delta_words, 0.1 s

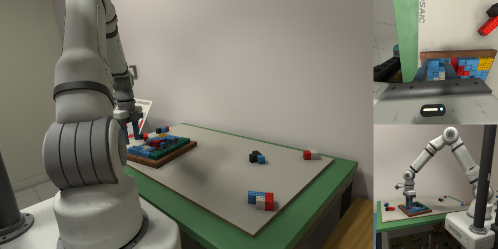R -238 289 868, 1 100 0, 57 0 82, 42. Base. Camera 363, -2 27 96, 100 8 0

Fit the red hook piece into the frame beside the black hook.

R right 4 up 7 away 48 ccw 12 open 27 B500500500
